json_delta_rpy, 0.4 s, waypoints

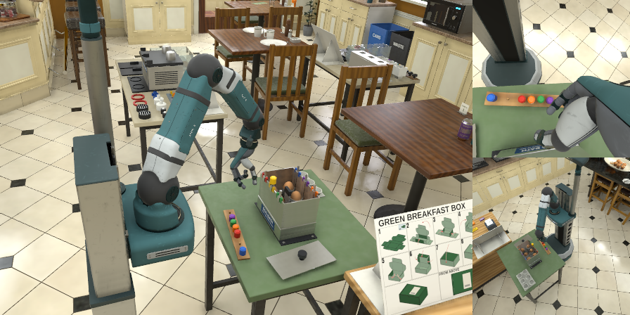R 417 193 197, 29 -52 -81, -66 50 -56, 18, tips 15 23 124, 16 70 125, 6 43 74. Base. Camera -90 -942 1033, 32 80 -51, 94 -34 5

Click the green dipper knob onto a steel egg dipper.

{"arm": {"position": {"x": -22.3, "y": 2.7, "z": -23.1}, "rotation": {"roll": 2.6, "pitch": 14.1, "yaw": 25.9}, "thumb": {"thumb_x": -0.2, "thumb_y": 0.1, "thumb_z": 0.0}, "index": {"index_x": -0.1, "index_y": 0.0, "index_z": 0.0}, "middle": {"middle_x": -0.2, "middle_y": 0.2, "middle_z": -0.3}}, "base": {"forward": 0.2, "left": 0.0, "turn_left": 0.0}}
